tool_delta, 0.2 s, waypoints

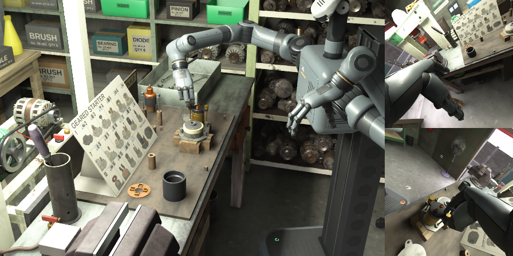R -14 883 1763, 13 99 -3, 9 -4 -100, 6, tips 17 35 123, 24 57 124, 6 57 124, -14 43 57. L 330 672 1193, 0 100 -1, 100 0 8, 96, tips 17 13 122, 29 -106 123, 6 -107 125, -18 -107 121. Base. Camera 1848, 0 49 87, 100 1 0

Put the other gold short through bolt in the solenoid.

R500500501500500500503t500498500i500502500m500501500r500500500 L500500500 B500500500
